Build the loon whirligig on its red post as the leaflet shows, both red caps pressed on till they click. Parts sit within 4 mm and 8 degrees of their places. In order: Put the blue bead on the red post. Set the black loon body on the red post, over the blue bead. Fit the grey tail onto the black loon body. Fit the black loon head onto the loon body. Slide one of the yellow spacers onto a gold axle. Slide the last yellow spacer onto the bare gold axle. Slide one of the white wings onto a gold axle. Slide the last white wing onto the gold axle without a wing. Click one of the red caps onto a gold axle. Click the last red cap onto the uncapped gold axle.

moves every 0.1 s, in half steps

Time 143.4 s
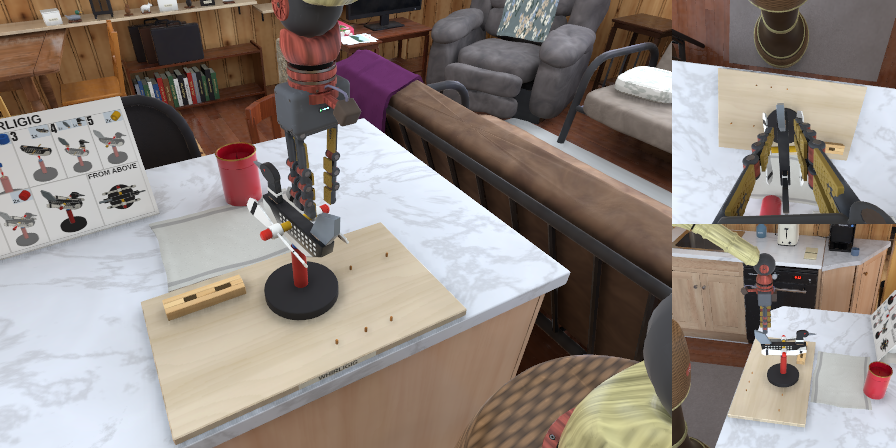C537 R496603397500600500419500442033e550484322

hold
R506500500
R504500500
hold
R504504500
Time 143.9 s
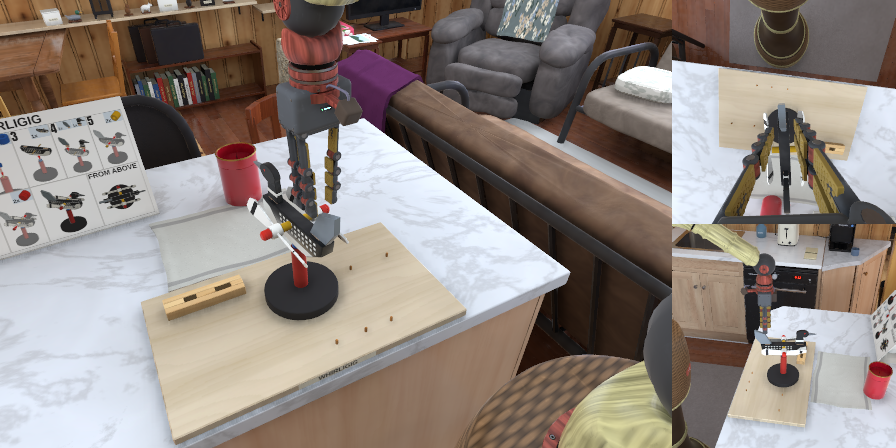C537 R496603397500600500419500442033e550484322

R504516500
R506532500
R508548498
R508556500500498500500
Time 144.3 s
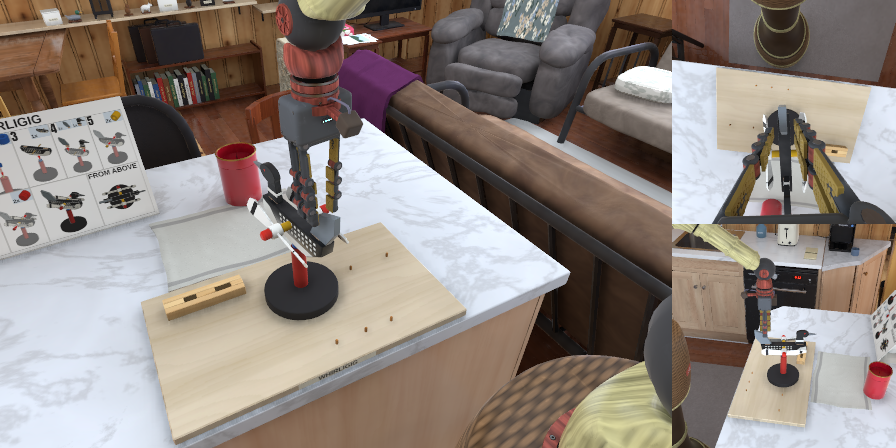C537 R497608397500600500419500442033e549486324

R506556500
R504552500502500500496
R504544498
R502532498
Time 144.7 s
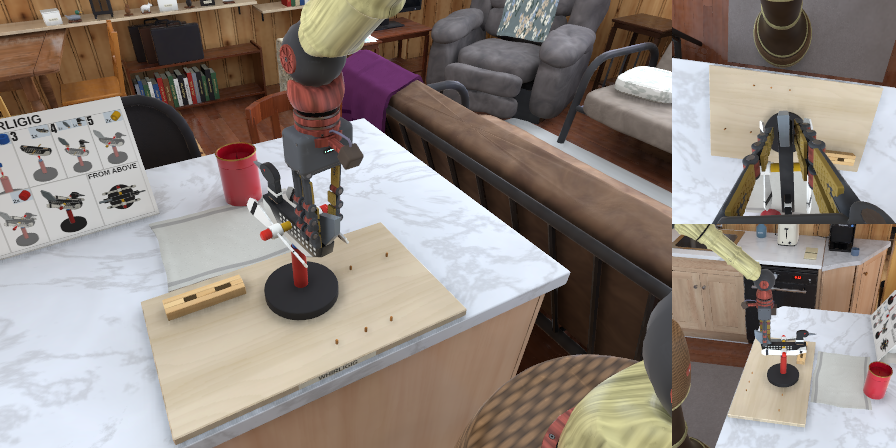C537 R497619397500600500419500441033e546490328

R502516498500502502500
R500506496500506500500
R494502494500514500500
R488502490500522500500
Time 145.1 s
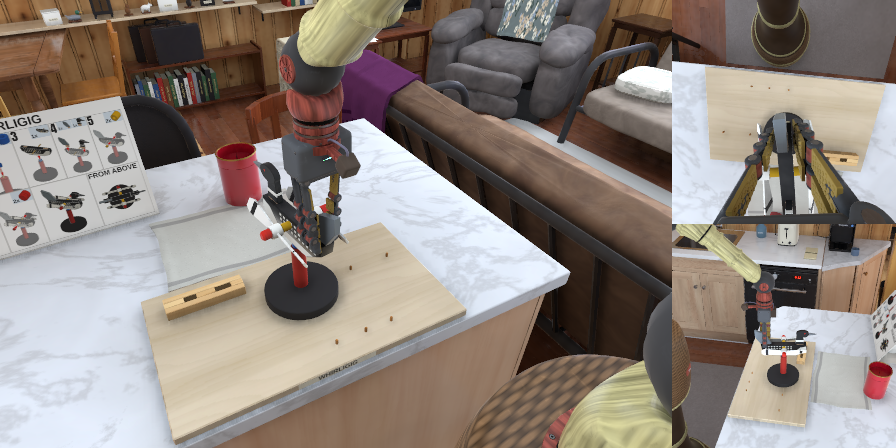C537 R496621397500600500416500445029e546491328

R484502490500530502500
R482500490500534502500
R482500490500536500500
R480500492500536500500
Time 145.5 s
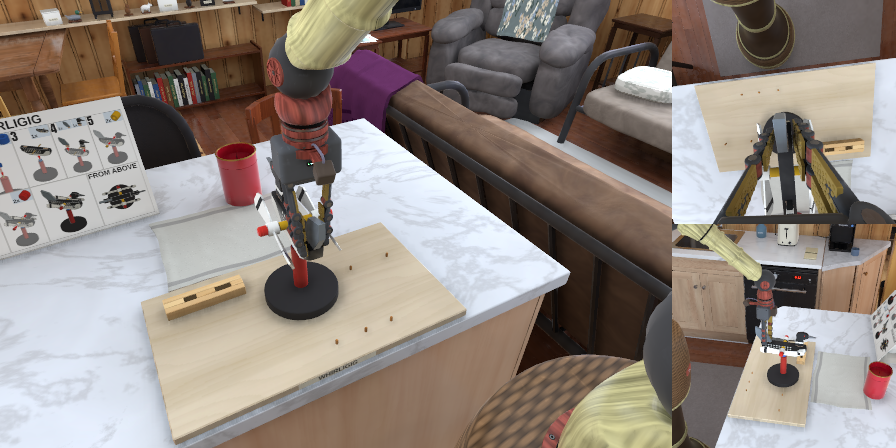C537 R492621395500600500406500466029e544491328

R478500491500536502500
R478500493500536502500
R480500496500536500500
R478502497500536500500
